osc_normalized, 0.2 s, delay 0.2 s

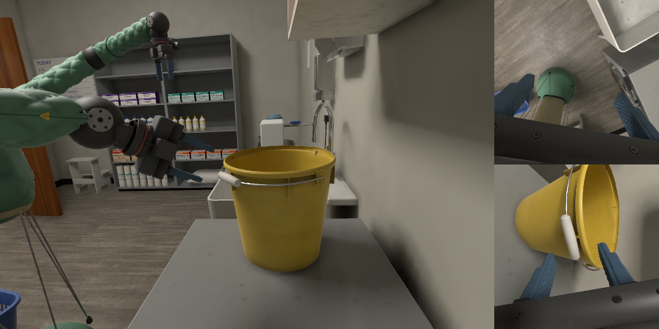R 478 -778 1137, 86 -9 -50, 50 -6 86, 57. L 700 -120 1359, 0 0 -100, 0 -100 0, 110. Camera 216 -1269 1277, 59 76 -26, 78 -63 -6

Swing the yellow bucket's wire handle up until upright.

[0.074, -0.007, -0.034, 0.000, 0.000, 0.000, -0.04, -0.003, 0.004, 0.002, 0.000, 0.000, 0.000, -1.00]
